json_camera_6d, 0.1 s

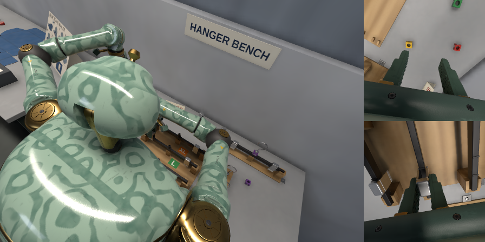R -145 61 792, -14 63 76, -54 60 -59, 17. L -311 -219 837, -14 63 76, 15 -75 65, 50. Base. Camera 751, 14 -63 -76
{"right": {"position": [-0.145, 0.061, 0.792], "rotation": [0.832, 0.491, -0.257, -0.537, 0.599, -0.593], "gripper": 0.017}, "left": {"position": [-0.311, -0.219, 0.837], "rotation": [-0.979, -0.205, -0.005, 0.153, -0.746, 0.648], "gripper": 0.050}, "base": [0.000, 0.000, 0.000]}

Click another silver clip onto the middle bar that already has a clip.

{"right": {"position": [-0.147, 0.070, 0.802], "rotation": [0.832, 0.492, -0.256, -0.537, 0.600, -0.593], "gripper": 0.000}, "left": {"position": [-0.310, -0.219, 0.837], "rotation": [-0.979, -0.205, -0.005, 0.153, -0.746, 0.648], "gripper": 0.050}, "base": [0.000, 0.000, 0.000]}
